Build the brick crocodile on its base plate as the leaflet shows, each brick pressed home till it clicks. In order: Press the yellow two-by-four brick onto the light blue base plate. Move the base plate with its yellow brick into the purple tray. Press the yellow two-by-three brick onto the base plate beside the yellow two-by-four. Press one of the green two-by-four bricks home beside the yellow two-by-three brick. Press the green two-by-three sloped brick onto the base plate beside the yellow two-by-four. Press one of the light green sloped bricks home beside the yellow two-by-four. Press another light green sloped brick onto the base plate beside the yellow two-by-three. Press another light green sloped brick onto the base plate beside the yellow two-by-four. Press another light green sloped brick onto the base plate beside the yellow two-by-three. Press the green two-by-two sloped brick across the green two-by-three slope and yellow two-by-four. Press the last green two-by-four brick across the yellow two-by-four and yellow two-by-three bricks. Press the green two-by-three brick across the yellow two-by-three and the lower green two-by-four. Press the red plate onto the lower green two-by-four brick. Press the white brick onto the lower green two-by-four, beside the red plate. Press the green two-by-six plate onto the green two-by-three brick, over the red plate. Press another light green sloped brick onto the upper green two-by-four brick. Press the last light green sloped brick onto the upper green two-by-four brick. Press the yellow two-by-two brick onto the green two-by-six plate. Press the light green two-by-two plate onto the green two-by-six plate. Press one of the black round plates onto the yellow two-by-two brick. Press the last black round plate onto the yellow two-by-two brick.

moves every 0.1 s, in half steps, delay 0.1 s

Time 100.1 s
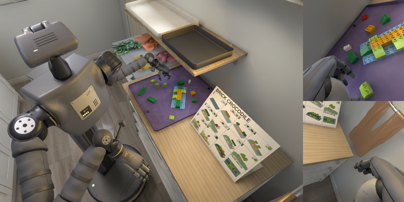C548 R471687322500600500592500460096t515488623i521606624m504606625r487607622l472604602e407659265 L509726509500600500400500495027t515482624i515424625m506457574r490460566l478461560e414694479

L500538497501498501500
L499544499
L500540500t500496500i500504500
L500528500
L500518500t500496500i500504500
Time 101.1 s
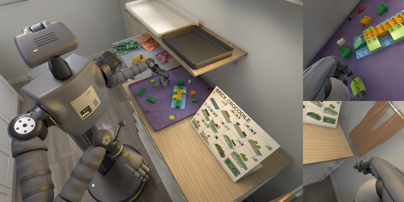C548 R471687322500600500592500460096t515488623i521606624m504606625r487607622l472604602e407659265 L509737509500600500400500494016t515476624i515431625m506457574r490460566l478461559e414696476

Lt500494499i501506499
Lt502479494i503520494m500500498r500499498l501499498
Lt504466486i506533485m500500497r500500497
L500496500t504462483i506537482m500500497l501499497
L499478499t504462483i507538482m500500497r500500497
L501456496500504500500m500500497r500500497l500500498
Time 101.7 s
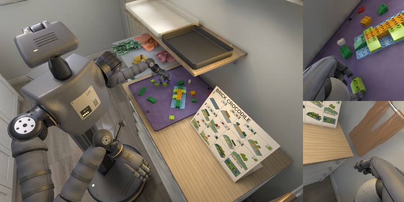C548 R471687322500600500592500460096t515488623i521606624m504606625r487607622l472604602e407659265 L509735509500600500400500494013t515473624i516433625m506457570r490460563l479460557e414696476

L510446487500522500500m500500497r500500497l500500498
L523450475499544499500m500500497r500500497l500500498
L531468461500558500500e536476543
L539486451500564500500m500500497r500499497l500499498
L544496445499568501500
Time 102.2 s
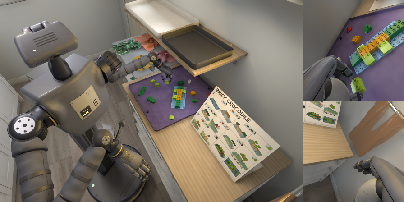C548 R471687322500600500592500460096t515488623i521606624m504606625r487607622l472604602e407659265 L514726503500600501404500527012t515472624i515433625m507457566r490460559l479460554e418691484

L544500445499568501500
L543498447499566499500m500499498r499499499l500499498
L543498447499566499500
L543500447500568500500
L542500445500568500500m500499499r500499499
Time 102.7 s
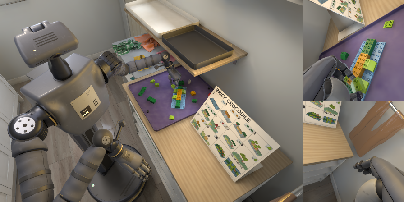C548 R471687322500600500592500460096t515488623i521606624m504606625r487607622l472604602e407659265 L527725487500600500444500583013t515472624i515433625m507456563r490458557l478458551e440684494

L543500444499566499500
L544500445497566500500
L543502447499568501500
L540504449500564500500
L530510462500550500500
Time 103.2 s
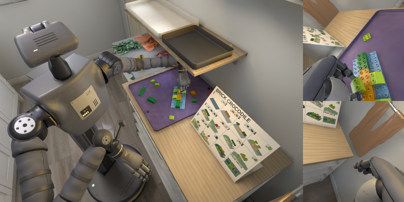C548 R471687322500600500592500460096t515488623i521606624m504606625r487607622l472604602e407659265 L538726473499600500497500600013t515472624i515433625m507455562r490458556l478458551e461678495

L519512476500536500500
L509508489499518499500
hold
hold
hold
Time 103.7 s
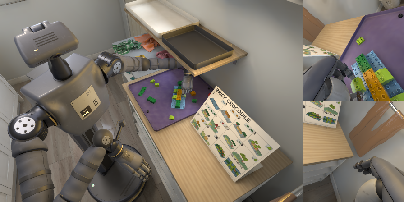C548 R471687322500600500592500460096t515488623i521606624m504606625r487607622l472604602e407659265 L542728469500600500519500598013t515472624i515433625m507455562r490458556l478458551e473675491

L499518499500502500500
L497532497
L497532497
L497524500
L496514501
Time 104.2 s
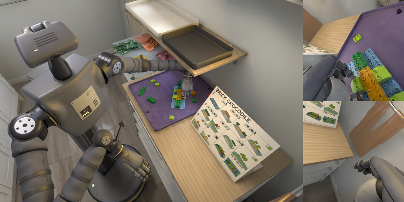C548 R471687322500600500592500460096t515488623i521606624m504606625r487607622l472604602e407659265 L541733468500600500520501598013t515472624i515433625m507455562r490458556l478458551e473677489

L497508500
L497504497
L497502497
L499502501
L500502506
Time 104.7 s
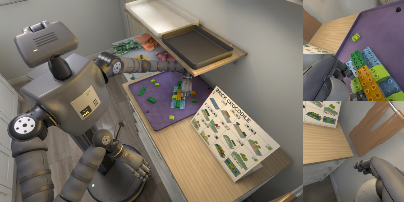C548 R471687322500600500592500460096t515488623i521606624m504606625r487607622l472604602e407659265 L541735468500600499520501598013t515472624i515433625m507455562r490458556l478458551e472678489

L500502503
L501502496
L500502497
L501504501
L500512503503500500500
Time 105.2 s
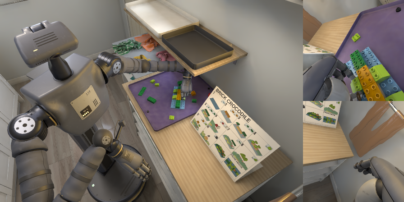C548 R471687322500600500592500460096t515488623i521606624m504606625r487607622l472604602e407659265 L541735468500600499520501598013t515472624i515432625m507455562r490458556l478458551e473678489

L500520503
L500526503496500501500
L501526504490500501500
L500526503496500501500
L500526500504500501500
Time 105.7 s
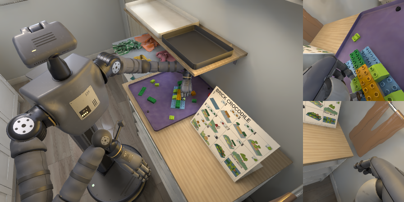C548 R470687322500600500592500460096t515488623i521606624m504606625r487607622l472604602e407659265 L541736469500600496520504598013t515471623i515432625m507455562r490458556l478458551e474678488

hold
hold
L500512503503500503500t503472489i505530488r500499500
L499500501504500501500t501490498i502511498
L500500500t500501500i500499500r500501500
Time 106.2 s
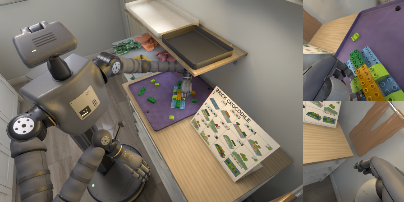C548 R471687322500600500592500460096t515488623i521606624m504606625r487607622l472604602e407659265 L541736468500600499521501598014t516472624i516432625m507455562r490457556l478458551e473678488

L499500501t500502500i499498500r500501500
L499496501t499503500i499497500
L500490500t500503500i500497500
L503474500500496500500t500509500i500492500m500501505r500500503l500502504
L503462500500488500500t500507500i500495500m500502507r500501504l500501503
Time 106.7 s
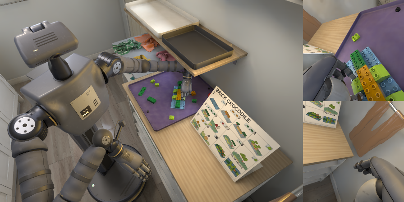C548 R471687322500600500592500460096t515488623i521606624m504606625r487607622l472604602e407659265 L541733469500600500519500598022t516477624i515426626m507455563r490458557l478459552e472677489

L504462499500468500500i500498500m500502508r500501507l501502506
L510468496500448500500m500500506l500500503
L518476493500438500500m500500505r500501504l500500503
L527482490500434500500r500500502l500500502
L530490488500434500500r500500502
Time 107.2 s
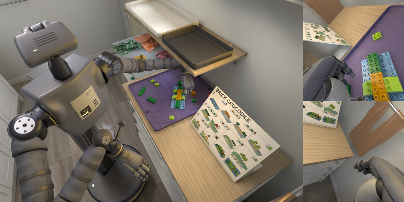C548 R471687322500600500592500460096t515488623i521606624m504606625r487607622l472604602e407659265 L544726468500600500480500598027t515483624i515424626m507457573r490460564l478460557e466679492

L533494488501436499500r500500502
L533496488501436499500l501500501
L533498488499436499500
L533500488499434499500
L533502488500434500500l500501501
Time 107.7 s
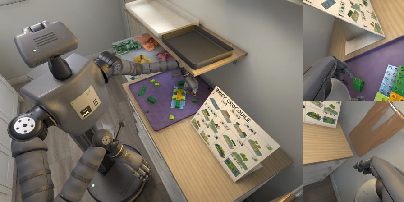C548 R471687322500600500592500460096t515488623i521606624m504606625r487607622l472604602e407659265 L553725465500600500428500569027t515483624i515424626m507457574r490460566l479460559e460684490

L533504488500436500500
L530506488501438499500
L521508490501450499500
L513508493500466500500
L506506497500482500500
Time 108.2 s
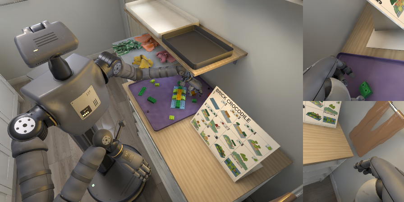C548 R471687322500600500592500460096t515488623i521606624m504606625r487607622l472604602e407659265 L560726462500600500402500521027t515483624i515424626m507457574r490460566l479461560e460691482

hold
hold
hold
L500520503500500500500
L500538506
L499544504
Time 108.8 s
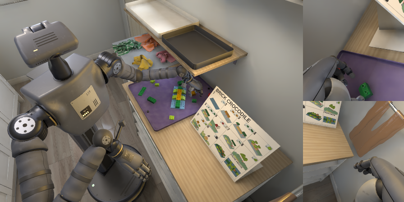C548 R471687322500600500592500460096t515488623i521606624m504606625r487607622l472604602e407659265 L561729462500600500402500518027t515483624i515424626m507457574r490460566l479461560e459693481

L499538501t500496501i500505500
L500528500
L500518500t500496501i500505500
Lt500495500i500506500
Lt500495500
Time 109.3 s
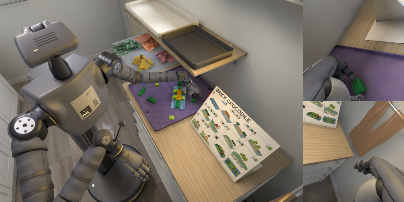C548 R471687322500600500592500460096t515488623i521606624m504606625r487607622l472604602e407659265 L561737462500600500402500518020t516479625i515429626m507457574r490460566l479461560e459694479

Lt500494500i500506500
Lt500499499i500502499
Lt500485496i502516495m500500499r500500498l500499499
Lt502470489i505530488m500500497r500500497l501500497
L500496500t504460483i507538482
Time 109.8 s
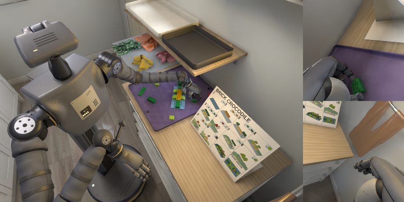C548 R471687322500600500592500460096t515488623i521606624m504606625r487607622l472604602e407659265 L561737462500600500402500518014t515475624i515434625m507457573r490460565l479461559e459694479

L500476500i507537482m500500497r500500497l501500497
L496454504m500500497r500500497l501500497
L479444524t505461483m500500497e483490520
L459450546m500500497r500500497l500500498
L441470566
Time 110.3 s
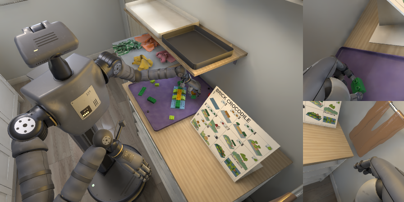C548 R471687322500600500592500460096t515488623i521606624m504606625r487607622l472604602e407659265 L556727467500600500402500518013t515474624i516434625m507457568r490460561l479461555e455692483

L434490576500502500500m500500497r500499497l500500498
L430502580
L434504576500502500500m500500497l500499498
L449510559m500499498r499499498
L467516538
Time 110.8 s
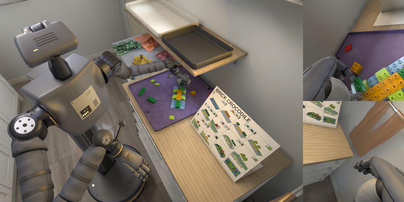C548 R471687322500600500592500460096t515488623i521606624m504606625r487607622l472604602e407659265 L540726485501600500402501519013t515474624i516434625m507457565r491459558l479460552e440689489

L484514518
Lm500499499r500498499l500499499
hold
hold
L499506499
L497510500
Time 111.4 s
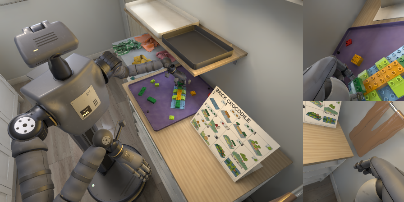C548 R471687322500600500592500460096t515488623i521606624m504606625r487607622l472604602e407659265 L537728489501600500402501519014t515474624i516434625m507455563r490457556l478459551e435689489

L497512500
L499508499
L500504497
L500502494
L503500500
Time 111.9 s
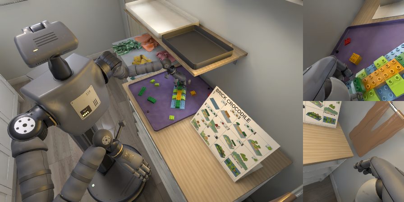C548 R471687322500600500592500460096t515488623i521606624m504606625r487607622l472604602e407659265 L537730488501600500402501519014t515474624i515434625m507455563r490457556l478459551e435690489

L504500504
L500500506
L494500503
L494500500
L500502497
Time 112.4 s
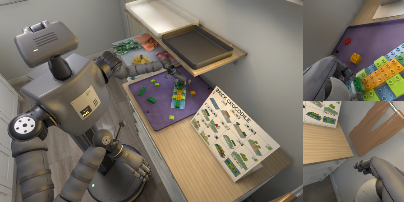C548 R471687322500600500592500460096t515488623i521606624m504606625r487607622l472604602e407659265 L537730489501600500402500519014t515474624i515434625m507455563r490457556l478459551e435690489

L503512497500500503500
L501520499
L500524500499500496500
L499524501499500490500
L499524501500500497500
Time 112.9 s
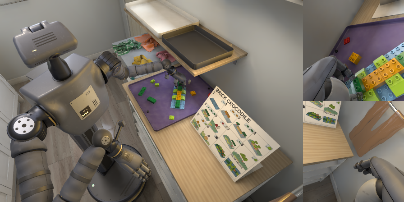C548 R470687322500600500592500460096t515488623i521606624m504606625r487607622l472604602e407658265 L537731489503600500402503519014t515474624i515434625m507455563r490457556l478459551e434691488

L500524500500500506500
L501522501
hold
L499522501500500503500
hold
L500520500t503470489i505529488
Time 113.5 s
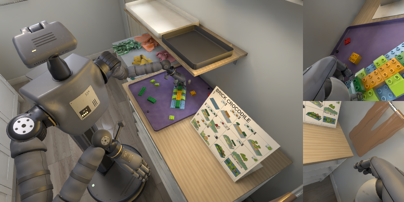C548 R470687322500600500592500460096t515488623i521606624m504606625r487607622l472604602e407659265 L537731489502600501402502519014t515474624i515434625m507455563r490457556l478459551e435690488

L500510500499500504500t501489497i502511497
L500500500t500501500i500499500
L501498501500500503500t501502500i501498500
L500498500t500503500i500497500
L499494499t500503500i500496500
